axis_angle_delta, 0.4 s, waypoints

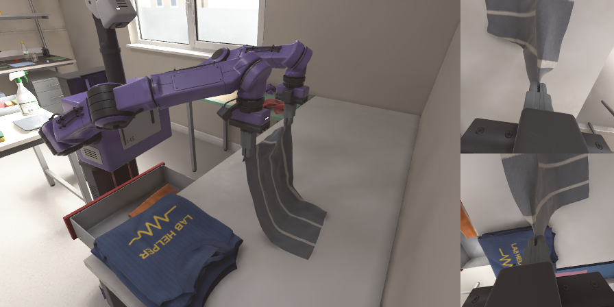R 596 -58 1069, 0 0 -100, 99 -12 0, 3. L 629 201 1068, 0 0 -100, -99 12 0, 3. Base. Camera 843 -617 1416, -41 76 -50, 88 48 0

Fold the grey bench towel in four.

right position: 0.1 0.0 0.2; rotation: -0.63 -0.76 0.16 0.1; gripper: 0.0
left position: 0.1 0.0 0.3; rotation: 0.54 -0.83 -0.14 0.1; gripper: 0.1
